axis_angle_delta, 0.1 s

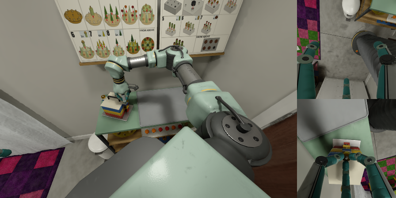R 510 -197 154, 0 0 -100, -17 99 0, 14, tips 0 -15 147, 13 8 146, -14 6 146. L 369 288 336, 0 0 -100, 19 -98 0, 142, tips 0 82 147, 71 -41 147, -71 -41 147. Base. Head -39 48. Camera 86 -49 632, 52 -42 -74, -63 -78 0

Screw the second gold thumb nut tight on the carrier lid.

right position: 0.0 0.0 -0.1; rotation: -0.01 0.01 -1.00 28.5; gripper: 1.6; thumb: 0.0 0.1 0.0; index: 0.0 0.2 0.0; middle: -0.1 -0.1 0.0
left position: 0.0 0.0 0.0
base: 0.0 0.0 0.0
